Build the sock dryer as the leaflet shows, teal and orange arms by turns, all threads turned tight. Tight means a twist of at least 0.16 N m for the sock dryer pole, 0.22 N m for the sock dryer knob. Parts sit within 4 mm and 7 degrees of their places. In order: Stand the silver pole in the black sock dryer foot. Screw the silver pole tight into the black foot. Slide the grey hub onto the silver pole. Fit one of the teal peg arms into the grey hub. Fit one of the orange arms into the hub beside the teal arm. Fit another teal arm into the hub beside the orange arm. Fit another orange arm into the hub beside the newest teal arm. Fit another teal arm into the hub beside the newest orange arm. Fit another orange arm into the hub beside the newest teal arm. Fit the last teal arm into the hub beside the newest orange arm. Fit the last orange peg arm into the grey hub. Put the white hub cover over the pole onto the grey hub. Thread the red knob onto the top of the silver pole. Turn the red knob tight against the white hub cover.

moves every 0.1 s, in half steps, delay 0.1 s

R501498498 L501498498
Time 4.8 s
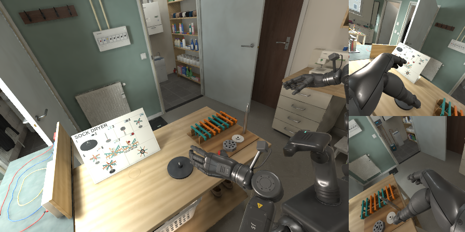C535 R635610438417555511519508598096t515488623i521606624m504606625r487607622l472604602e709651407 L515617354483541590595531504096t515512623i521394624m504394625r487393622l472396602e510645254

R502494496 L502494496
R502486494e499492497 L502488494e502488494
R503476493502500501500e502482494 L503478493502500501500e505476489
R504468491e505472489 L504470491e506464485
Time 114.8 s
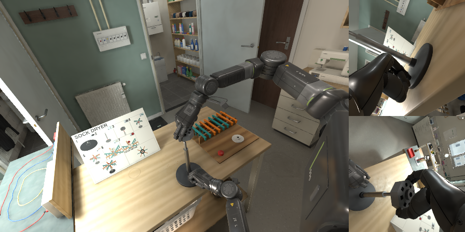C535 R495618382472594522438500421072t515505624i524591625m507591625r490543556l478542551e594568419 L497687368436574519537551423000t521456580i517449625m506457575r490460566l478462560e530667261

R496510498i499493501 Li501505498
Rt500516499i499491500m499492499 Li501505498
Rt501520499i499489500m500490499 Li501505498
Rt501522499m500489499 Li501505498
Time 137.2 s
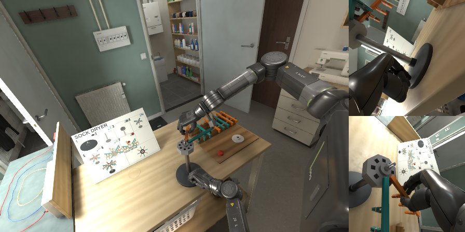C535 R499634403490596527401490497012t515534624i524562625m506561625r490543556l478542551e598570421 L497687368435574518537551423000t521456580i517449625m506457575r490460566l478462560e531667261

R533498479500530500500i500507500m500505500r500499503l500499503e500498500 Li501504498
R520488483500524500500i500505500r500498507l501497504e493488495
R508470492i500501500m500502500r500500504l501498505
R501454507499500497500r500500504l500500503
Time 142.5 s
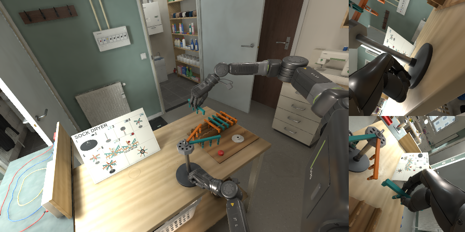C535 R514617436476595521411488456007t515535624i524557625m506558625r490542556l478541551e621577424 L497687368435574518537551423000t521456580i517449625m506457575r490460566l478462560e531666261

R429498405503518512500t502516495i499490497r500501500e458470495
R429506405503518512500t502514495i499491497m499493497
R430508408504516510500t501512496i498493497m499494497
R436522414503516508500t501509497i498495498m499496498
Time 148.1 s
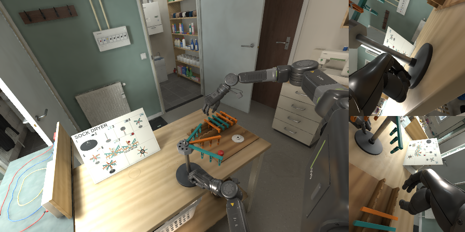C535 R536643451483597520409492460026t515526624i524567626m507567625r491540566l479539559e634585423 L497687368435574518537551423000t521456580i517449625m506457575r490460566l478462560e531666261

R523600542501482498500
R514594528
R507586514500494500500
R500568504
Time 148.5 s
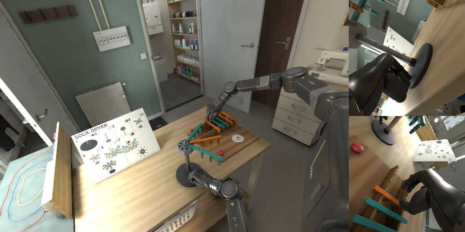C535 R541662460482597517414493449026t515526624i524567626m507567625r491540566l479539559e627593424 L497687368435574518537551423000t521456580i517449625m506457575r490460566l478462560e531666261

R498548499
R499526497
hold
hold
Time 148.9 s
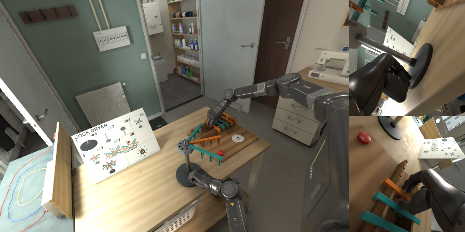C535 R541673460481597517415492448026t515526624i524567626m507567625r491540566l479539559e624598423 L497687368435574518537551423000t521456580i517449625m506457575r490460566l478462560e531666261

R498498499
hold
R498500499t500504500i500495500m500495500
R498502499t500509500
R498504499500498500500t500506500i500494500m500495500
Ri500494500m500495500
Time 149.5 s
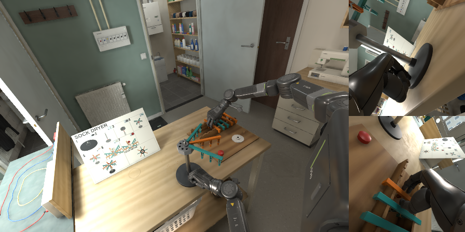C535 R541674460481597517415493448019t515530624i524564626m507564625r491540566l479539559e624599423 L497687368435574518537551423000t521456580i517449625m506457575r490460566l478462560e531666261

Rt500501500i500498500m500498500
Rt501510497i499495498m499495498r499500499l500500499
Rt502524491i498488495m499489495r500500497l500500498
Rt504532485i497484493m499485492l500500497
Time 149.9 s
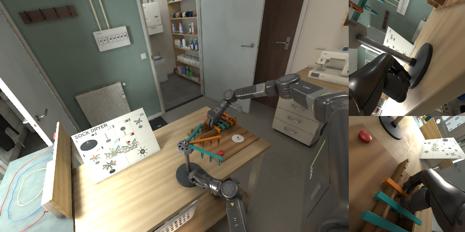C535 R541674461481597517415492448010t516534624i524559625m506560625r490540566l479539559e624599423 L497687368435574518537551423000t521456580i517449625m506457575r490460566l478462560e531666261

R498498499t504531485i497483493m499485492r500500497
Rr500500497l501501497
R498486499t503528487i497484494m499486493
R496468498t503525488i497485494m500487494r500500497l501501498e506480502
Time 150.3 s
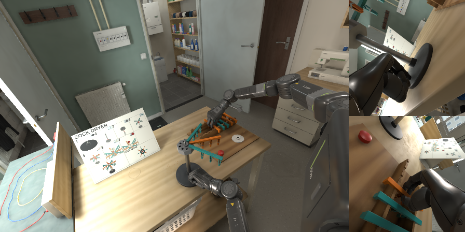C535 R541674461481597517415493448006t516537623i524558625m505558624r490540562l479539556e624599423 L497687368435574518537551423000t521456580i517449625m506457575r490460566l478462560e531666261

R498446499t502523490i497487495m500489495r500500497l500500498
R498424499t502519492i498490496m500491496l500500498
R495406496t501516494i498491497m500492496r500501497l500500498
R491394490499502502500t501514495m500493497l500501498
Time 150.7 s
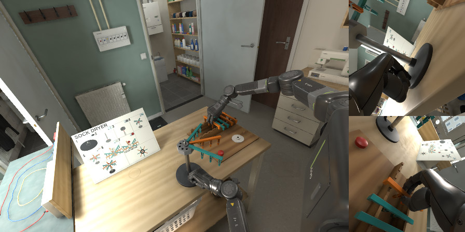C535 R541665461481597517415493448006t515537623i523558625m506558625r491540559l479540553e626594424 L497687368435574518537551423000t521456580i517449625m506457575r490460566l478462560e531666261

R483390480499504502500t501513495i499492497e522458499
R472392469501506503500m499494497r499501499e519458497 Le502498501
R461400458503506503500l500501499e510462498
R456404451503506503500t501516494i498491497m499492497r499501499
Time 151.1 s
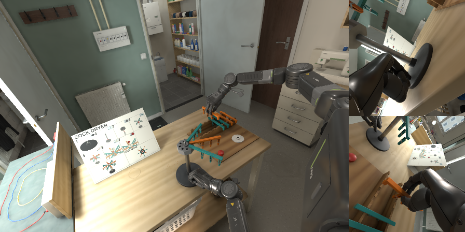C535 R538643457480596518414491450007t515536623i524558625m506559625r490541557l479541551e631586423 L497687368435574518537551423000t521456580i517449625m506457575r490460566l478462560e531665261

R451410447502508505500t502520492i498490496m500490496r500502499
R445416440501510507500t502522491i498489496m500490495
R439428433503510508500i498488495m500489495
R434438424503510508500i498489496m499490495e483468499
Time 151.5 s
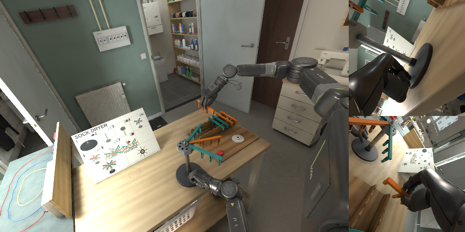C535 R529625447478595521412489455007t515536623i523558625m506558625r490543556l478542551e631580423 L497687368435574518537551423000t521456580i517449625m506457575r490460566l478462560e531666261

R428454419503512508500t502521492e470464500
R425470416503514508500
R424484413503514508500t502519493i498490496m499491496 Li501504498
R422496413504514510500t502517493m500492496
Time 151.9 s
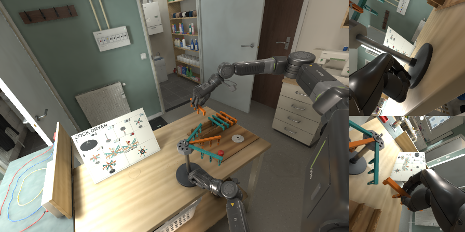C535 R515616431475593525409485462006t515537623i523558625m506558625r490543556l478542551e625573423 L497687368435574518537551423000t521456580i517449625m506457575r490460566l478462560e531666261

R422504413504514510500t501516494i499491497
R421508410502514510500e422472493
R428514419502512510500i499492497
R435526427503512508500t501516495m499493497
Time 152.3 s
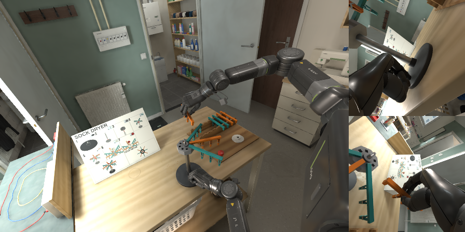C535 R500616414471591530407481470007t515536623i524558625m507558625r490543556l478542551e612568422 L497687368435574518537551423000t521456580i517449625m506457575r490460566l478462560e531666261

R453540447502510505500t501515495
R473546471
R491540492501502503500
Rt501514495i499494498
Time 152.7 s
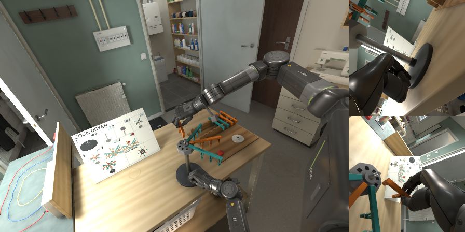C535 R490623403470589534406478475007t515536624i524558625m506558625r490543556l478542551e599571421 L497687368436574519537551423000t521456580i517449625m506457575r490460566l478462560e531666261

Rt501513495m500494497
hold
hold
R496506498t502515495i498493498m499493497
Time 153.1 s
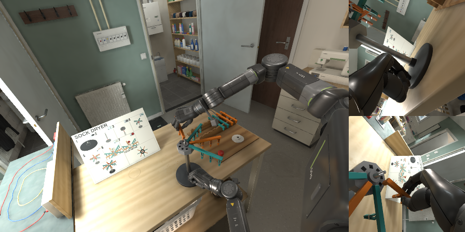C535 R490625403469589534406477475007t515536624i524558625m507559625r490543556l478542551e599573421 L497687368435574518537551423000t521456580i517449625m506457575r490460566l478462560e531666261

R496512498t502517494i498491497m499492496
R496516498t502518493m499491496
R498512499
R502508501t502517494
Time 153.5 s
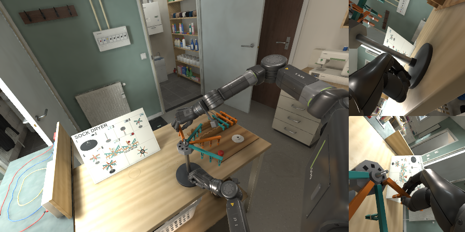C535 R490627403469589534406477475007t515536623i523558625m506558625r490543556l478542551e598574422 L497687368435574518537551423000t521456580i517449625m506457575r490460566l478462560e531666261

R506504500499500497500m499492496
R502506501497502492500e493482495
R494508500495502485500t501515495i499492497m500493497
R487512501493504480500
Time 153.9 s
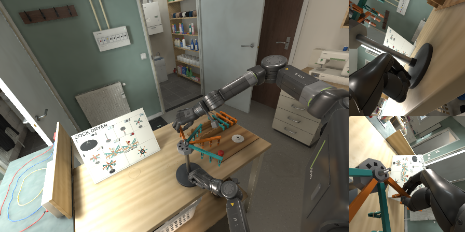C535 R491629403471590533405478476007t515536624i523558625m506558625r490543556l478542551e599573422 L497687368435574518537551423000t521456580i517449625m506457575r490460566l478462560e531666261

R488514502494504478500t501514495
R491516501494502484500i498493497
R494514500495500491500t501513496i498494498m499494497
R497510501495500496500
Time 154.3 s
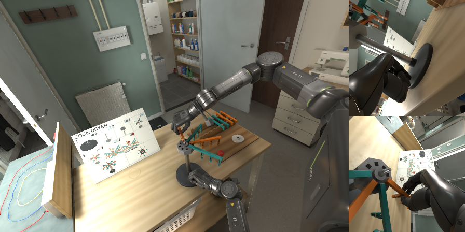C535 R489632403484594529403490479007t515536624i524558625m507558625r490543556l478542551e592570419 L497687368436574518537551423000t521456580i517449625m506457575r490460566l478462560e531666261

Ri499494498
hold
hold
Rt501512496
R507500499500508500500t501506498i500497499m500497499
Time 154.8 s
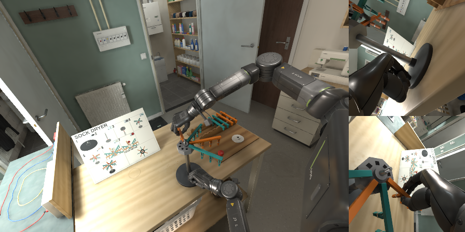C535 R489634403486595527403491479007t515536624i523558625m506558625r490543556l478542551e592570419 L497687368435574518537551423000t521456580i517449625m506457575r490460566l478462560e531666261

R520500500501520498500t500501500i499500500m500499500
R535498500501530498500t500499500i500501500m500501500
R543498496500532500500t500498500i500501500m500502500
R548498490500534500500t500498500i500502500m500503500
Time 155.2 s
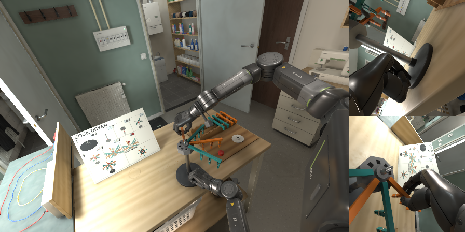C535 R493634404490595529401492490010t515535624i523560625m506559625r490543556l478542551e593570420 L497687368435574518537551423000t521456580i517449625m506457575r490460566l478462560e531666261

R550498484500534500500t500497500i500502500m500503500
R543498479502534501500t500493500i500507500m500506500r500498504l500499503
R537498479500534500500i500507499r500499503e492488494
R523490481501528498500i500505500m500504500r500498507l501498506e487486495
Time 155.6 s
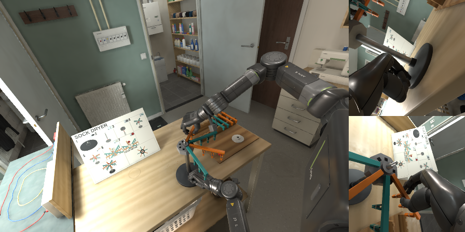C535 R504633401496595531401491514017t515531624i523563626m506563625r490543556l478542551e597570421 L497687368435574518537551423000t521456580i517449625m506457575r490460566l478462560e531666261

R508472492i500501500m500502500r500500504l500499503e492478492
R502454505501502498500r500500504e513480499
R510442524500492500500r500500502l501499503e540476502
R526448546498484499500r500500502l501499503e573490511
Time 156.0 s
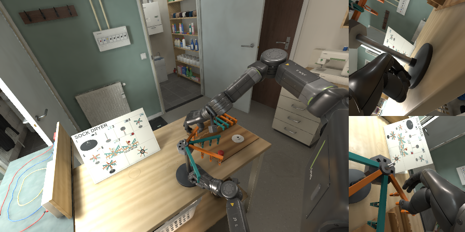C535 R507629400500595531404491525026t515527624i523568625m506567625r490541563l478540556e596566419 L497687368435574518537551423000t521456580i517449625m506457575r490460566l478462560e531666261

R546470571498476499500r500500502e600512516
R557490587496470498500r500500502l500500502e617524515
R561502593496468498500r500499501l500500501
R561508591498466499500r500499501
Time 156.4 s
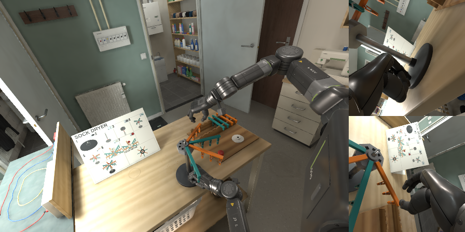C535 R515622412496595530401492511026t515526624i523568625m506567625r490541565l479539559e614567422 L497687368435574518537551423000t521456580i517449625m506457575r490460566l478462560e531666261

R560514590498466499500
R556524589499468497500
R554534588499468497500
R553544581500470500500
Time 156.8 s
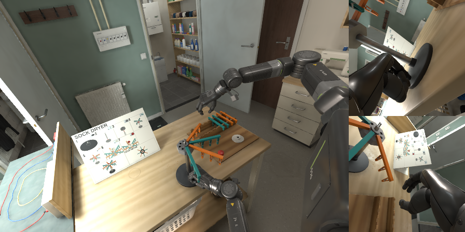C535 R527625431490596526401493488026t515526624i523567625m506567625r490540566l479539560e633575422 L497687368435574518537551423000t521456580i517449625m506457575r490460566l478462560e531666261

R550554577500472500500
R547564574499472497500
R543572568499474497500
R540576565500476500500e490520502
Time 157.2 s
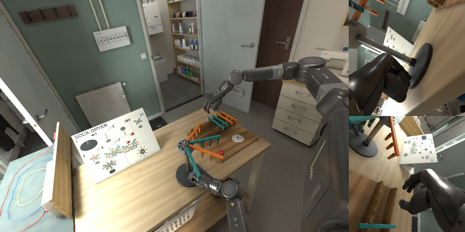C535 R538636447486596523405493469026t515526624i523567625m506567625r490540566l479539560e638582421 L497687368435574518537551423000t521456580i517449625m506457575r490460566l478462560e531666261

R542580561500476500500
R537582557500478500500
R531588550498482499500
R521588537501486498500
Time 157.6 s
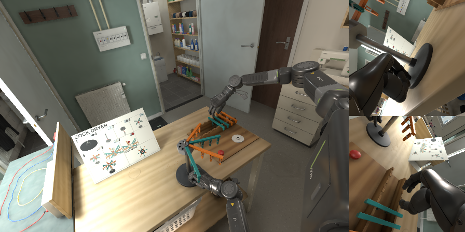C535 R546652460483597519411493455026t515526624i523567625m506567625r490540566l479539560e635587422 L497687368435574518537551423000t521456580i517449625m506457575r490460566l478462560e531666261

R511584520
R503572508502496501500
R499556502
R498534499
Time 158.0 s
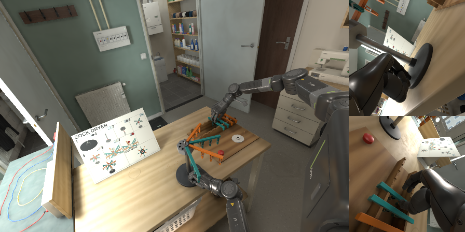C535 R549669465482597518414493449026t515526624i523567625m506567625r490540566l479539560e629595423 L497687368435574518537551423000t521456580i517449625m506457575r490460566l478462560e531666261

R498514499501500498500
hold
hold
hold
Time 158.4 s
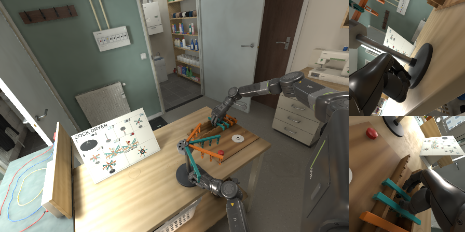C535 R549673465482597518414493449026t515526624i523567625m506567625r490540566l479539560e627597423 L497687368435574518537551423000t521456580i517449625m506457575r490460566l478462560e531666261

R499500497499500502500t500504500i500495500m500495500
R499502497497498503500e498514499
Rt500504500i500495500e502514496
Rt500504500i500495500m500495500
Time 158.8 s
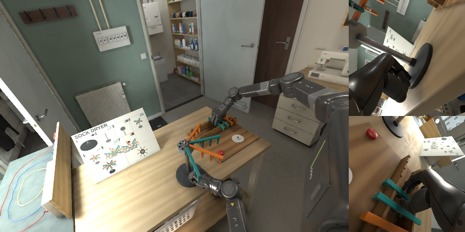C535 R549674465480597516415492448018t515530624i523563625m506563625r490540566l479539560e627598423 L497687368435574518537551423000t521456580i517449625m506457575r490460566l478462560e531666261

Ri500495500
Rt500504500m500496500
Rt499500500i500499500m500499500
Rt500509497i499495498m500496498r500500499l500500499 Li501503498
Rt502520492i498490496m499491495r500500497l500500497
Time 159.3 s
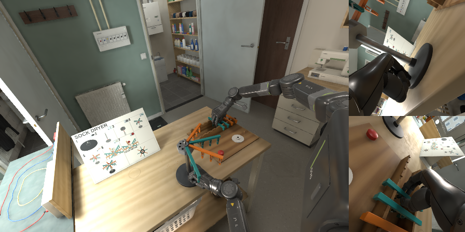C535 R549674465480597516415492448011t515533624i523559626m506559625r490540566l479539560e627599423 L497687368435574518537551423000t521456580i517449625m506457575r490460566l478462560e531666261

R498496499t503526489i498487495m499488494l501500497
R498480499m499488494r500500497
R498460499t503525489i498486494m500487494r500500497l501501497
R498436499
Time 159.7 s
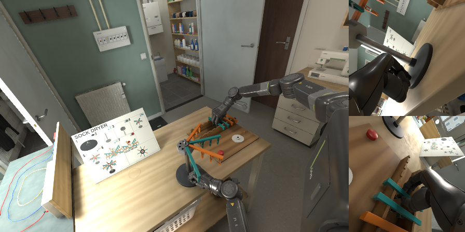C535 R549673465480597516415492448006t515536623i523557625m506558624r490540563l479539557e628598423 L497687368435574518537551423000t521456580i517449625m506457575r490460566l478462560e531666261

R496420498t503522491i498488495m499489495r500500497
R492402492t502520492i498489496m498490495r500500497l500500498
R487394486500502500500t502518493i498491496m499491495l500500498
R474396474501504503500t502516494i498492497m500492496r500501497l500500498
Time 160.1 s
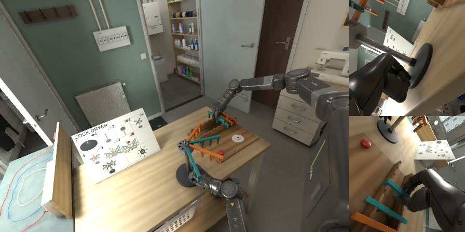C535 R549658465480597516415492448006t515536623i524557625m506558625r490540560l479540554e632593423 L497687368435574518537551423000t521456580i517449625m506457575r490460566l478462560e531666261

R462404462501506503500t502515495l500501498
R453410452502506505500i499492497m499493497
R446414447502506505500r499501499e505470498 Le501500503
R444418442502508505500l500501499
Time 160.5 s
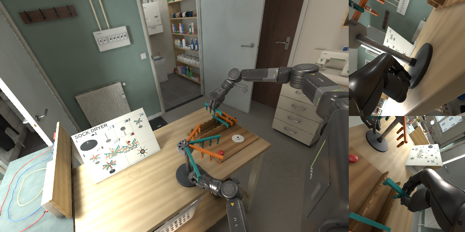C535 R543638458479596518413490451007t515535623i523557625m506557624r491541557l479541551e636587422 L497687368435574518537551423000t521456580i517449625m506457575r490460566l478462560e531666261

R441424440502508505500
R437432434502508505500t501516494r500502499
R433442433504508506500
R429452427503510508500
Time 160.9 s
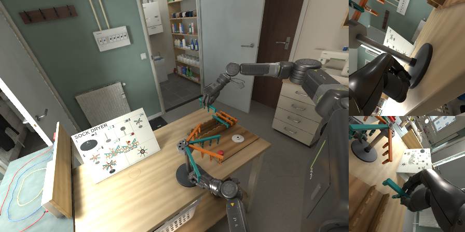C535 R531623446476595521411488456007t515535624i524557625m506558625r490542556l478542551e634582422 L497687368435574518537551423000t521456580i517449625m506457575r490460566l478462560e531666261

R424464422503510508500t502518493i498491497m500491496e464472504
R421476419503510508500t502519493i498490497m500490496
R421488419503510508500
R421498419503510508500t502518493i498490496
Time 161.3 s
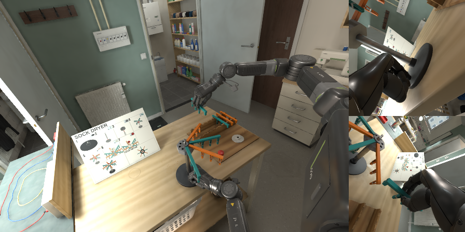C535 R517615431473593525409484461007t515536623i523557625m507558625r490543556l478542550e627577423 L497687368435574518537551423000t521456580i517449625m506457575r490460566l478462560e531666261

R421506419503510508500t502517494i498491496m499492496 Li501504498
R421508419503512508500t501514495i499493497m499493497
R421510419503512508500t501512496m499494497
R431520427503510508500i499494498e421498493
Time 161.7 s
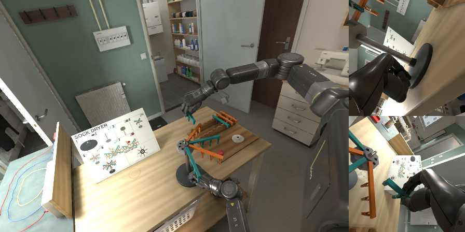C535 R501615415470591530407481467007t515535624i523557625m507557625r490543556l478542550e613574423 L497687368435574518537551423000t521456580i517449625m506457575r490460566l478462560e531666261

R443534439501508507500e431510493
R465544464e458516495
R485544485t502513496i499493498
R494528498t502514496m499493497
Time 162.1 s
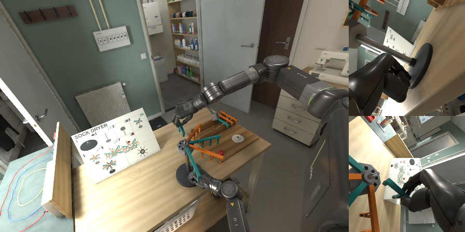C535 R490622403469589533407477472007t515535624i523557625m506557625r490543556l478542550e600575422 L497687368436574519537551423000t521456580i517449625m506457575r490460566l478462560e531666261

R498508499502500501500t501514495
R498500499
Rt501512496m500494497
Rt501511497i499494498
